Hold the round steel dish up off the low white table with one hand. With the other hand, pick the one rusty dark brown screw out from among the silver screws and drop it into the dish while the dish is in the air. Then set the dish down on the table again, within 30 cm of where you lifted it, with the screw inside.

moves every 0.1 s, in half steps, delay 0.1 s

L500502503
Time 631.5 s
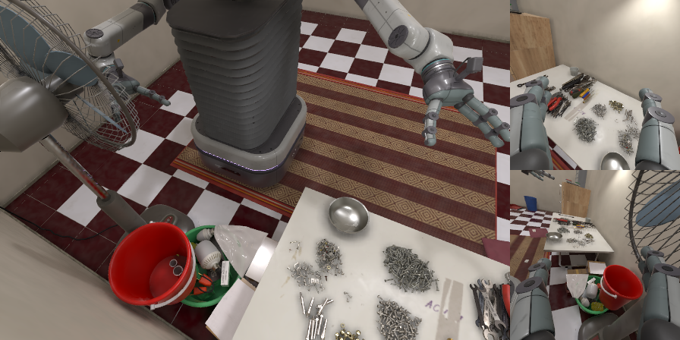C554 R414620397565518426432471433126t500425646i512574647m488574647e412594528 L599598336503522402401490494126t500575645i512426647m488426647e566568482

Re480496507
Re448488516
Re427482521
Re421478519
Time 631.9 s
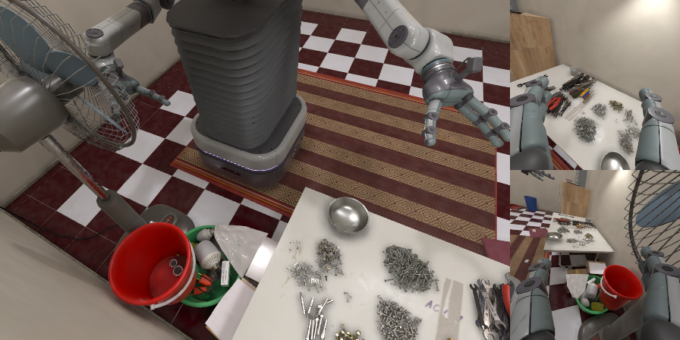C554 R414620396565518426432471433126t500425646i512574647m488574647e407593529 L599598336503522402401490494126t500575645i512426647m488426647e566567483

Re419476515
Re420474511 L502500501
Re424472506
Re427470501
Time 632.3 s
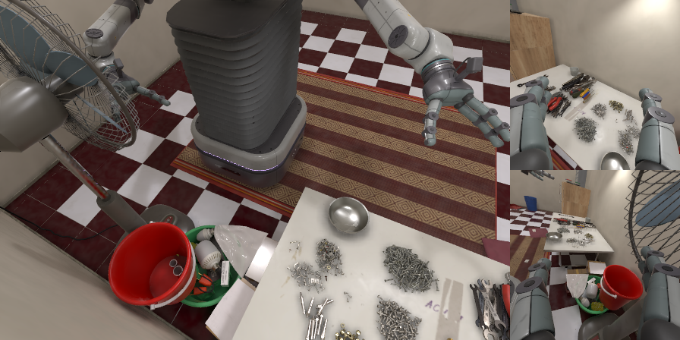C554 R414620396565518426432471433126t500425646i512574647m488574647e390588532 L599598336503522402401490494126t500575645i512426647m488426647e566568483

R502502501e428468497
Re430470493
Rt500501500i500499500m500499500e434470488 Lt500498500i500502500m500502500
R513502500504500501500t500507500i500493500m500493500e446476485 L496514502503498502500t500493500i500507500m500507500
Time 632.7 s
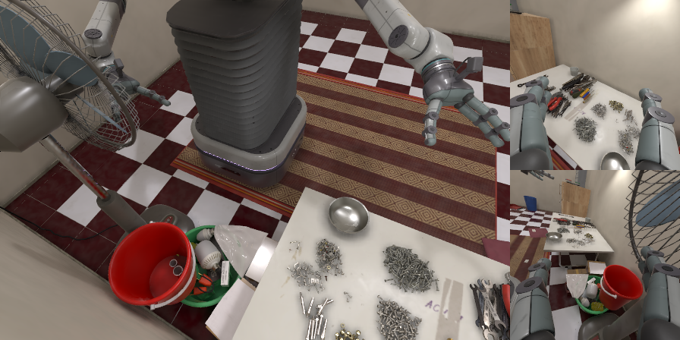C554 R414620396565518426432471433126t500425646i512574647m488574647e375581532 L599598336503522402401490494126t500575645i512426647m488426647e567567483

R528504496512500501500t500512500i500488500m500488500e457482481 L492528501506496505500t500488500i500512500m500512500
R549510491520498500500t500511500i500489500m500489500e466494472 L489548502510496507500t500489500i500511500m500511500
R563512485527498500500t500509499i500490499m500490499e482508467 L484560501513494510500t500491500i500511500m500511500
R576512481532500501500t500507500i500489500m500489500e523536469 L480570503516492512500t500493500i500511500m500511500
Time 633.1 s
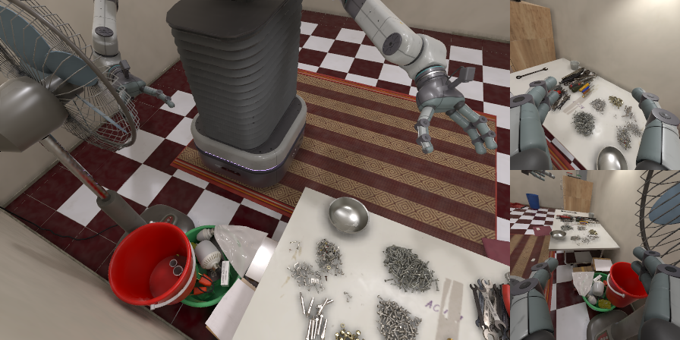C554 R422622395566526429433479429107t500437646i512562647m488562647e366578528 L597605336505527404401487491108t500563646i512438647m488438647e560574481

R580512479533500502500t500506500i500489500m500489500e566560474 L478576503518492513500t500495500i500511500m500511500
R579516477536500502500t500506500i500488500m500488500 L479582505519490514500t500495500i500511500m500511500
R576518471538502503500t500506500i500489500m500489500 L479584505519490514500t500494500i500511500m500511500
R571522468538502503500t500507500i500489500m500489500 L477584508521490515500t500492500i500511500m500511500
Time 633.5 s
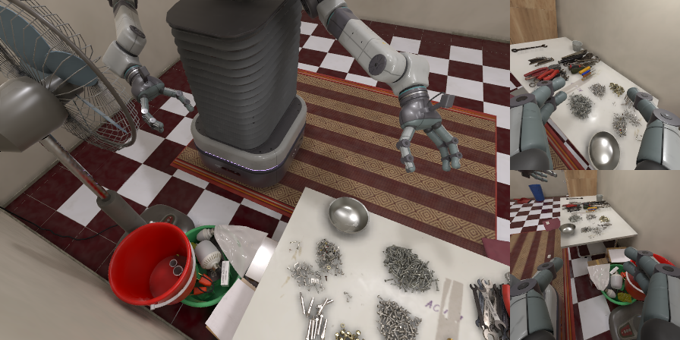C554 R439625390566543439433497426087t500445646i512548647m488548647e376589521 L592621337508540409404479482088t500556646i512451647m488451647e547584476

R572522464538500503500t500508500i500488500m500488500 L474586511522490514500t500491500i500512500m500512500
R569524461536502502500t500509500i500488500m500488500 L474586515522490514500t500491500i500512500m500512500e466518482
R564524460533508502500t500509500i500488500m500488500 L474582518521490515500t500491500i500512500m500512500e486508492
R560524460532516504500t500509500i500488500m500488500 L476578522523490517500t500491500i500512500m500512500e496504495
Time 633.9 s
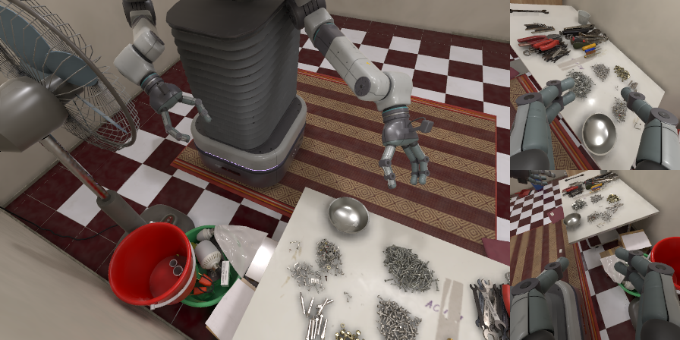C554 R453630383564559451432515428064t500454646i512535647m488535647e392600506 L587640339509555417408472472065t500546646i512465647m488465647e537590471

R558526456531522505500t500509500i500495500m500495500 L474578525524488518500t500491500i500505500m500505500e493506492
R552528454528524506500t500512500i500495500m500495500e559512434 L474572528524488515500t500489500i500505500m500505500e498504496
R550530452526524505500t500512500e531506424 L475572534525488516500t500488500e492506494
R545530449526524505500t500502499i500497499m500497499e519502417 L477570535524490518500t500498499i500503499m500503499e498504493
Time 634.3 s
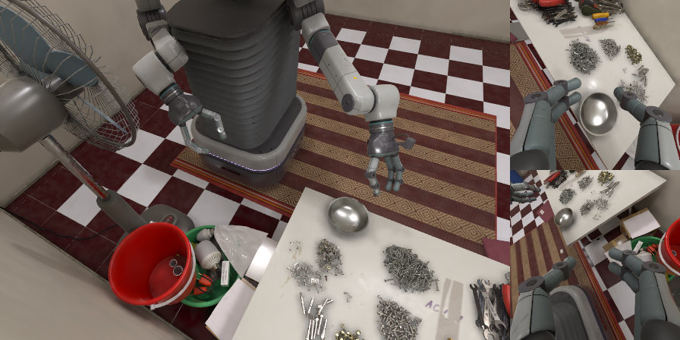C554 R465636373555572457421527445044t500466646i512527647m488527647e408604492 L582656345508570429415468459045t500535646i512473647m488473647e536591470

R544530448526526505500t500510497i500490497m500490497e526496415 L475566534523490517500t500490497i500510497m500510497e505502496
R544532443528526506500t500504500i500499500m500499500e529492410 L478562533519490514500t500496500i500501500m500501500e502502494
R541532441526524505500t500508498i500496499m500496499e532484407 L480554530518490513500t500491498i500504499m500504499e493506492
R533530445525522503500t500500501i500505501m500505501e536480415 L484542525514492511500t500500501i500496501m500496501
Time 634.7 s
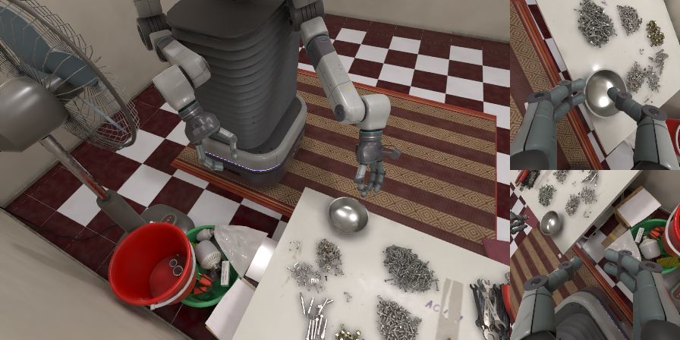C554 R474643361545582463412533466031t500474645i512522646m488522646e413604474 L577670352504581441423465447031t500526645i512478646m488478646e536592469

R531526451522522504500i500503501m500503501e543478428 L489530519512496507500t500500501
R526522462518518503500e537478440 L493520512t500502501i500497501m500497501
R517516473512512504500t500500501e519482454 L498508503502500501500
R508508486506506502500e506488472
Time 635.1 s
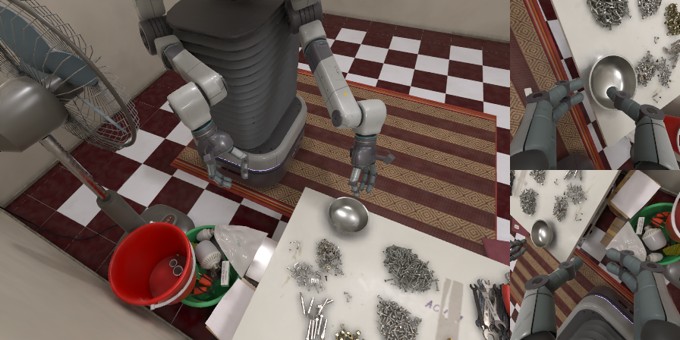C554 R480648351538588471407535485034t500473645i512525647m488525647e421599458 L574676356502585447426466442034t500526645i512475646m488475646e535593467

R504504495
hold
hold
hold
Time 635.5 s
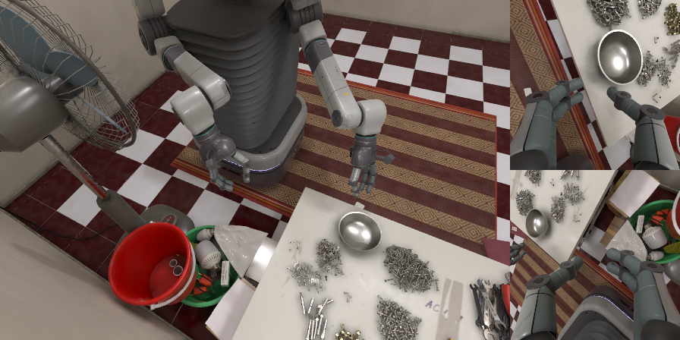C554 R481649350537589471407534487033t500474646i512525647m488525647e422598454 L574676356502585447426466442034t500526645i512475647m488475647e535593467

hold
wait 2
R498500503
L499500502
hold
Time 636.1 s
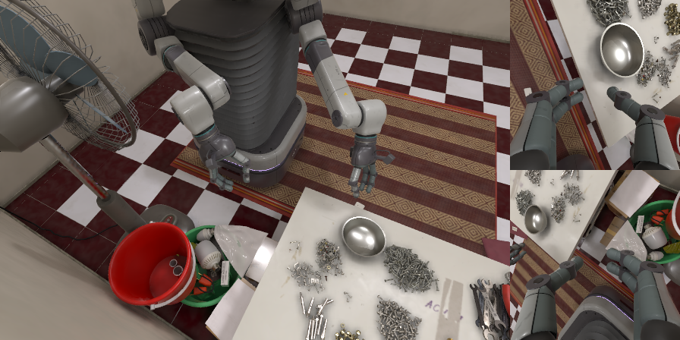C554 R481649350537589471407534487033t500474646i512525647m488525647e422598455 L574676355502585447426466442034t500526645i512475647m488475647e535593467

hold
L506502485
L516502465
L526504442
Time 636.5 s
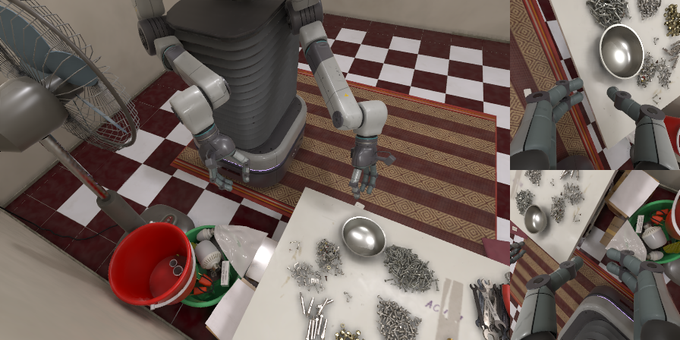C554 R481649350537589471407534487033t500474646i512525647m488525647e422598455 L576676352502585447426466442034t500526645i512475647m488475647e536594464

L528508429
L527520423
L525534429
L517546450
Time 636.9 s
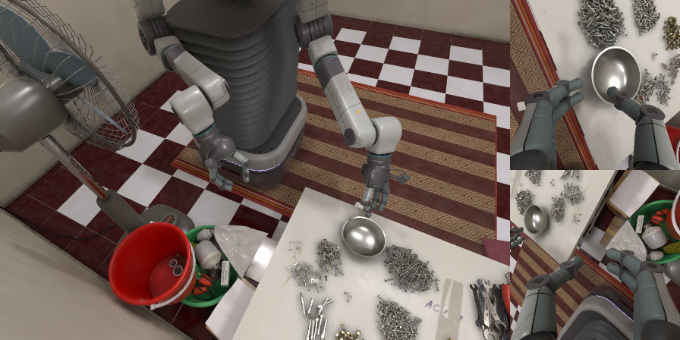C554 R481649350537589471407534487033t500474646i512525647m488525647e422598455 L581679339502585447426466443034t500526645i512475647m488475647e541598453

L505550469
L499544484
L500528490
L501514496
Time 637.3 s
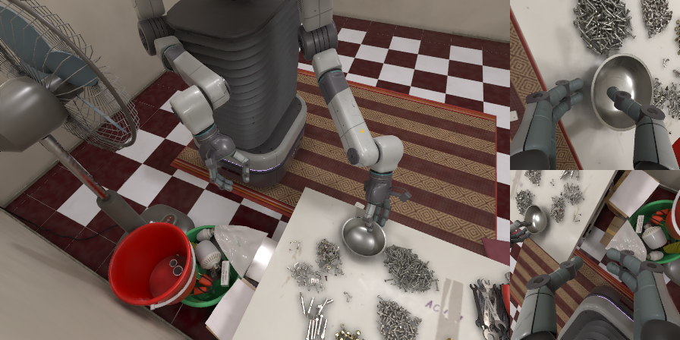C554 R481649350537589471407534487033t500474646i512525647m488525647e422598455 L582689332502585447426466442034t500526645i512475647m488475647e543601443

hold
L499502502
hold
Lt500497500i500503500m500502500
Lt500495500i500505500m500504500
Li500505500m500504500
Lt500495500i500505500m500504500
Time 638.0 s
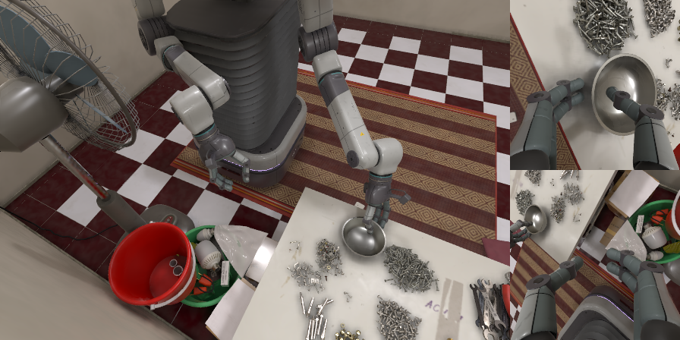C554 R481649350537589471407534487033t500474646i512525647m488525647e422598455 L583690332502585447426466442028t500523645i512478647m488478646e543601441

Lt500495500i500505500m500504500
Lt500495500i500505500m500504500
Lt500495500i500505500m500504500
Lt500495500i500505500m500504500
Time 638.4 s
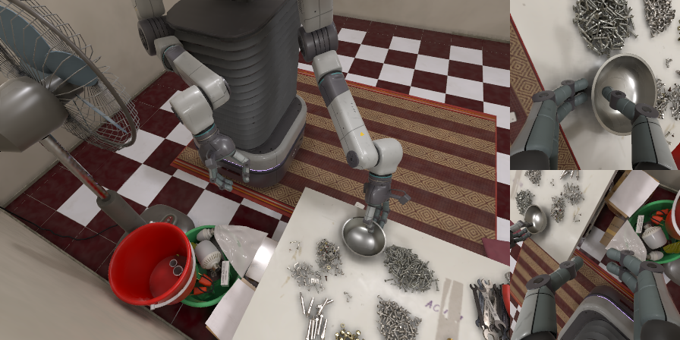C554 R481649350537589471407534487033t500474646i512525647m488525647e422598455 L582690332502585447426466442019t500518645i512483647m488482646e543601441

Lt500495500i500505500m500504500
Lt500495500i500505500m500504500
Lt500495500i500505500m500504500
Lt500495500i500505500m500504500
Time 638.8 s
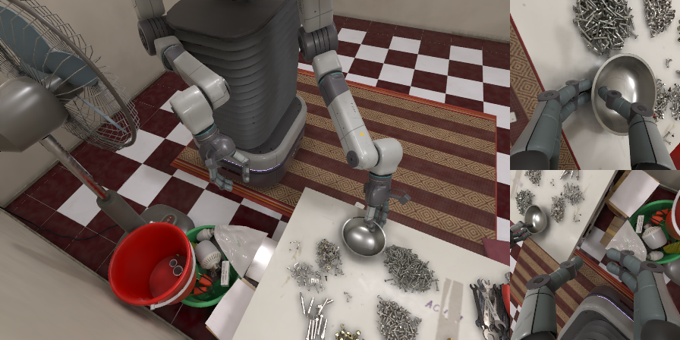C554 R481649350537589471407534487033t500474646i512525647m488525647e422598455 L583690332502585447426466442008t500512645i512488647m488486646e543601441

Lt500495500i500505500m500504500
Lt500496500i500505500m500504500
Lt500501500i500501500m500504500
Lm500505500
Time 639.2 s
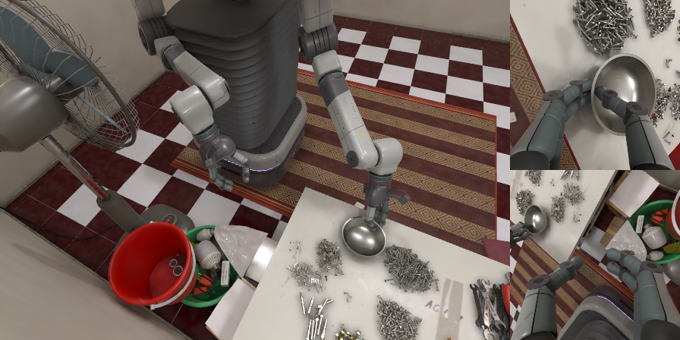C554 R481649350537589471407534487033t500474646i512525647m488525647e422598455 L583690332502585447426466442000t500508646i512492647m488491646e543601441

L499498502t500493497i500506497m500503498
L499490502t500480490i500516493m500511494
L499478502t500470481i500523487m500519489
L496460502t500469479i500526485m500523487
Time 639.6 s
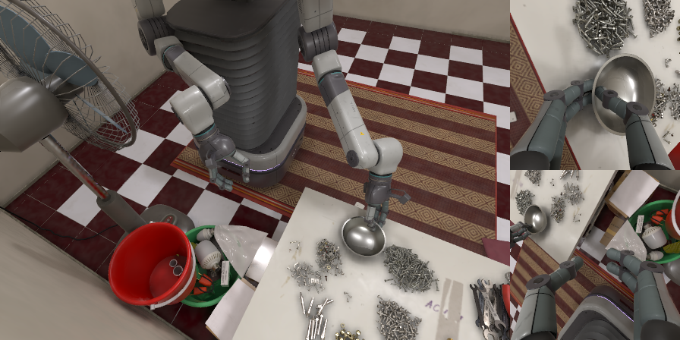C554 R481649350537589471407534487033t500474646i512525647m488525647e422598455 L582689332502585447426466442000t500507645i512494647m488493646e543601441

L485446504m500524487e498496526
L460442510500506500500
L435450521500512500500
L415460524499518502500
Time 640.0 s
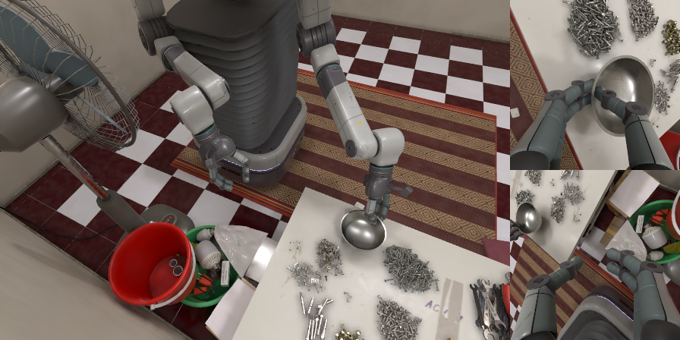C554 R481649350537589471407534487033t500474646i512525647m488525647e422598455 L577678333501585447424466444000t500506645i512495646m488493646e540600450

L407474528499518502500
L404480529500518500500
L403480528500518500500e488484543
L405480527500518500500e508480543
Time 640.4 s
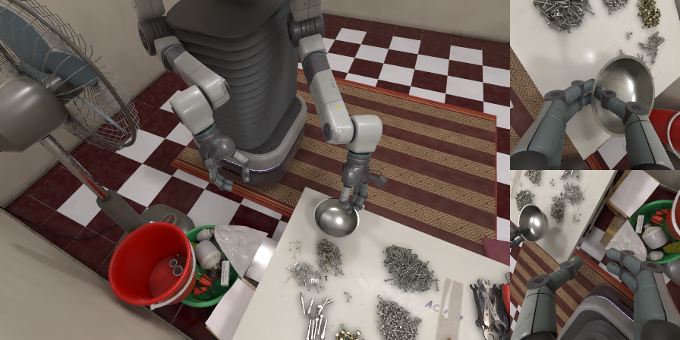C554 R481649350537589471407534487033t500474646i512525647m488525647e422598455 L557672339494585448418466455000t500506645i512495646m488493646e534597459

L404482529499518502500e503480540
L403480528499518502500e508480533
L403480528499518502500e506484529
L405480527500518500500e509484524
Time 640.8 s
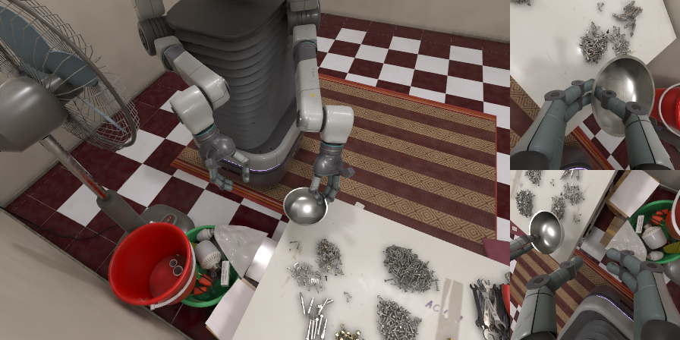C554 R481649350537589471407534486033t500474646i512525647m488525647e422598455 L539668344488585449413466464000t500506645i512495646m488493646e535594466

L407482528500516500500e512486521
R500500500 L418482524499516502500
L427486521500514503500e507494510
L447488515500510503500e520494503
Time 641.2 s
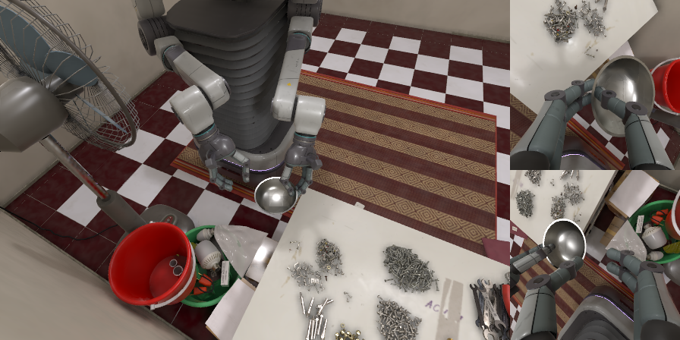C554 R481649350537589471407534487033t500474646i512525647m488525647e422598455 L519664350482585450409466475000t500506645i512495646m488493646e536591471

L466492512500506500500e520496500
L482498507500504500500e508498499
hold
hold
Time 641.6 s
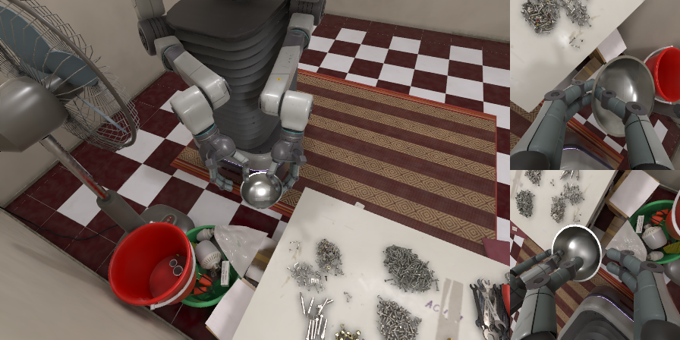C554 R481649350537589471407534487033t500474646i512525647m488525647e422597455 L511662352479585452408466480000t500506645i512495646m488493646e539590471

hold
R503514500500500497500t500503500i500497500m500497500
R506528499t500506500i500495500m500495500
R508538499498500496500i500495500m500495500
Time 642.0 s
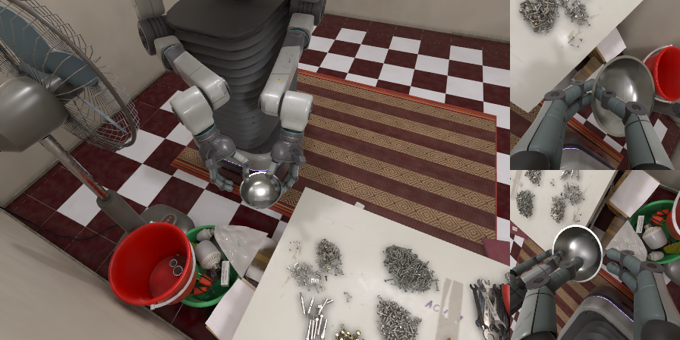C554 R481651350538588471407535487031t500475646i512524647m488524647e422597454 L511662352479585452408466480000t500506645i512495646m488493646e539590471

R511540496t500506500i500495500m500495500
R511540496t500506500i500495500m500495500e492498484
R511536496498500499500t500506500i500495500m500495500e481496479
R505532496t500506500i500495500m500495500e487496483
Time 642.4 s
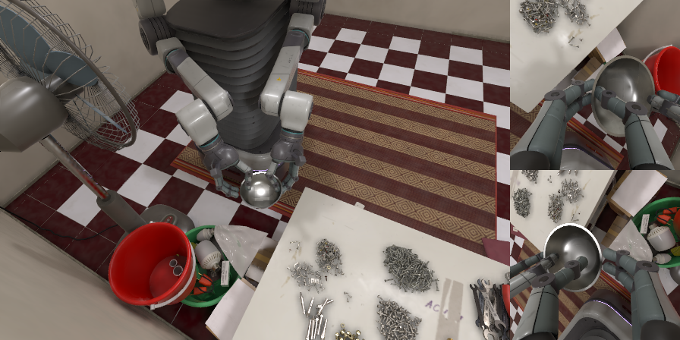C554 R483659349539587471408536486018t500483646i512518647m488518647e421597452 L511662352479585452408466480000t500506645i512495646m488493646e539590471

R505520496t500506500i500495500m500495500
R504512498t500506500i500495500m500495500
Rt500506500i500494500m500494500
Rt500506500i500494500m500494500
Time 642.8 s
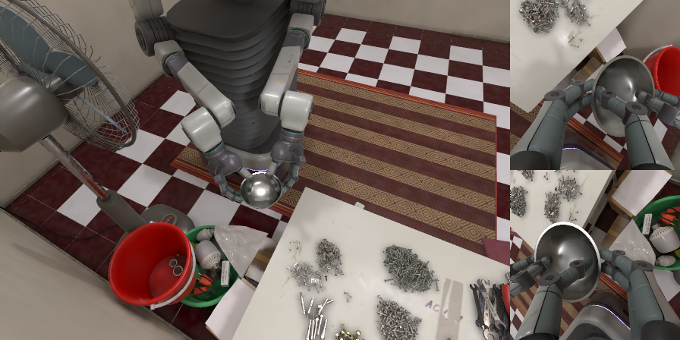C554 R484663348539587470408537486007t500489646i512513647m488513647e421596451 L511662352479585452408466480000t500506645i512495646m488493646e539590471

Ri500494500m500497500
R500500503t500501500i500494500m500500499
Rt500512493i500491495m500489495
Rt500523485i500482490m500480490
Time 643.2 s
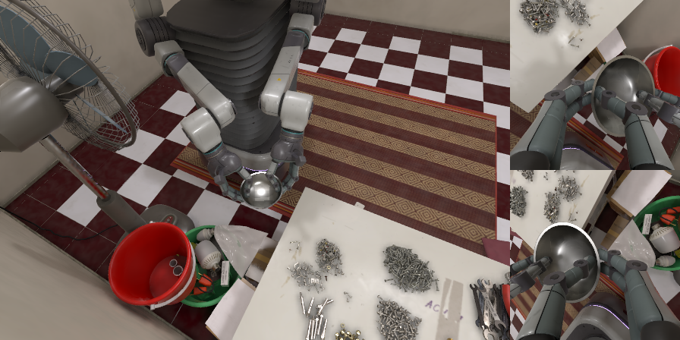C554 R484663348539587470408537486000t500493646i512508648m488511647e421596451 L511662352479585452408466480000t500506645i512495646m488493646e539590471

Rt500525484i500481489m500479490
Rt500521487i500483491m500482491
Rm500481491
Rt500522487i500482491
hold
Rt500523486i500481490m500480491 Lt500471481
R503500500t500523485m500480490
Rt500524485m500479490
Ri500480489
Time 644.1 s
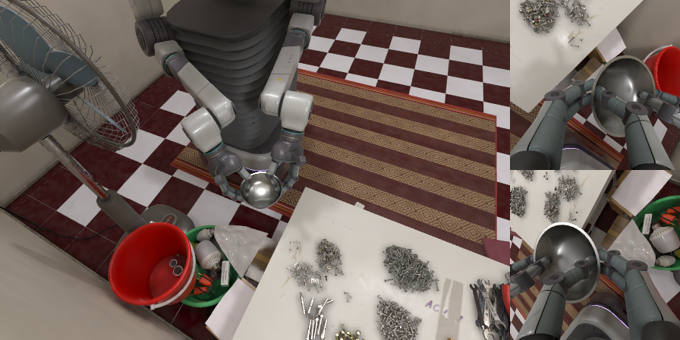C554 R484663348539587470408536486000t500495645i512507646m488509646e422596451 L511662352479585452408466480000t500506645i512495646m488493646e539590471

Rt500527482i500478487m500476488
Rt500529480i500476486m500475486
Lt500484492i500513494m500513494
L499500502t500501500i500501500m500501500
Rt500528480 Li500499500m500499500
Lt500501500i500499500m500499500
Lt500501499i500498499m500498499
Lt500502499i500498499m500498499
Lt500510500i500490500m500491500
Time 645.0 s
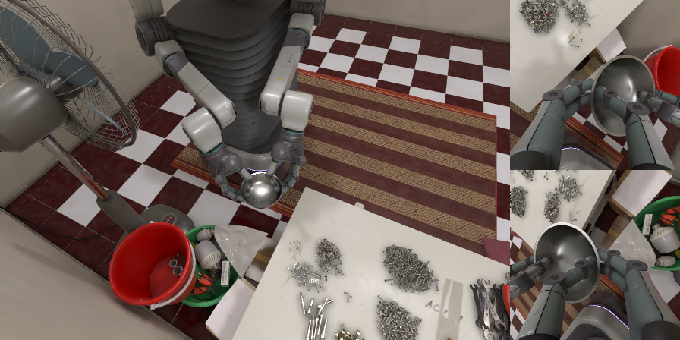C554 R484663348539587470408536486000t500495644i512507646m488509646e422596450 L511662352479585452408466480000t500508645i512492647m488490646e539590471

R499500502 Lt500515500i500483499m500485500
Lt500515501i500484500m500486501
Li500490500m500492500
hold
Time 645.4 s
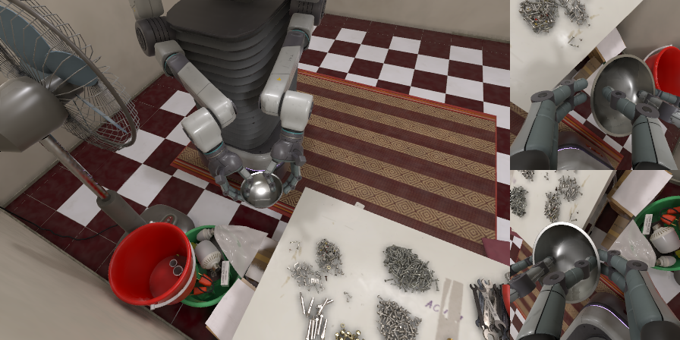C554 R485663348539587470408536486000t500495644i512507646m488509646e422596451 L511662352479585452408466480025t500521645i512479646m488478646e539590471

Lt500502500m500499500
hold
Lt500501500
hold
L500498500
L500492503
L502484507
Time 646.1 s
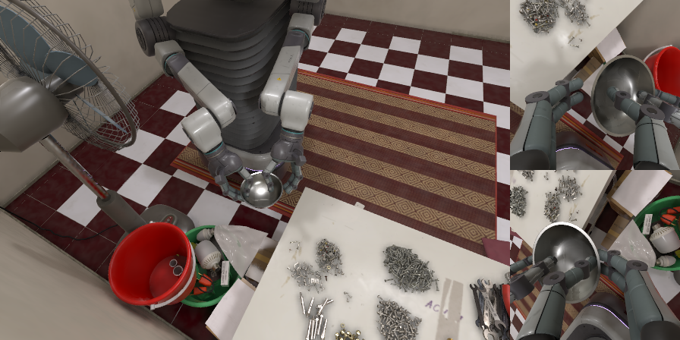C554 R484663348539587470408536486000t500495644i512507646m488509646e422596451 L511662352479585452408466480034t500526645i512475646m488475646e539590471

L505472514
L508460516
L514452505500504497500
L523456489499510492500
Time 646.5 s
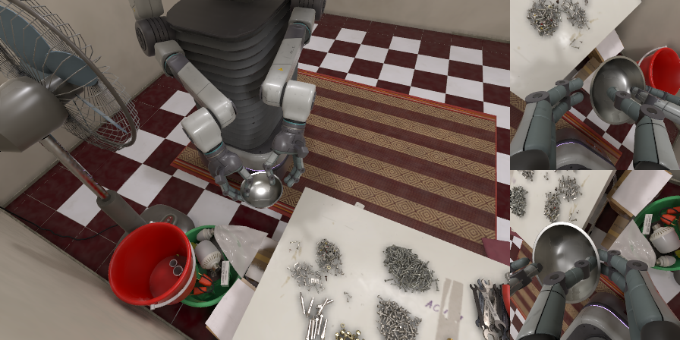C554 R484663348539587470408536486000t500495644i512507646m488509646e422596451 L513653354479585452408466481034t500526645i512475646m488475646e541587475

L531468468499516484500e549514461
L536488447501522478500e560526432
L538506431501526476500e560530412
L540514423501528476500
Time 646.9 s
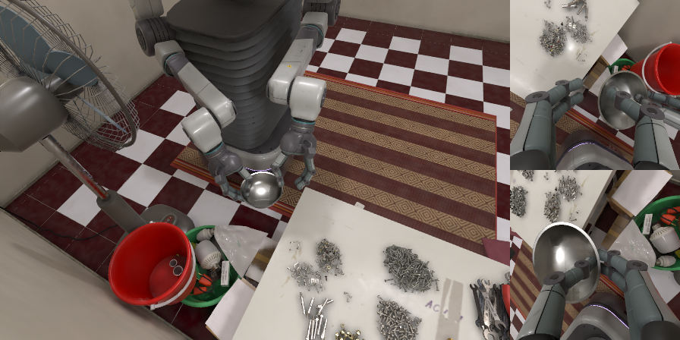C554 R484663348539587470408536486000t500495644i512507646m488509646e422596451 L519650346483587455403478493034t500526645i512475646m488475646e549590467

L540518422501528476500
L540520423502528474500
L537524426501528476500
L537530430501526476500e535502412
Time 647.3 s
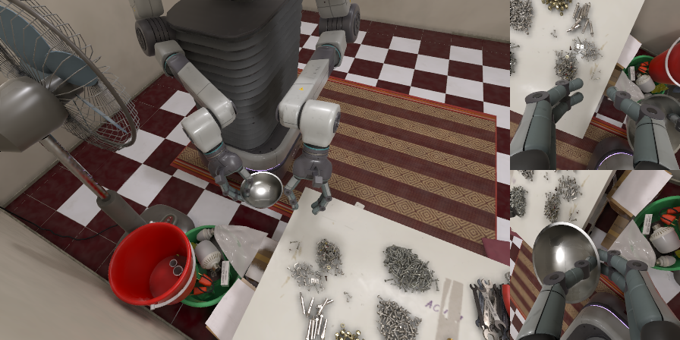C554 R484663348539587470408536486000t500495644i512507646m488509646e422596451 L527654329490590458401496514034t500526645i512475646m488475646e559594448

L534538433501526476500e531498418
L533546435499528474500e522498419
L530550445501526476500e512498430
L526548452501522478500e506498438
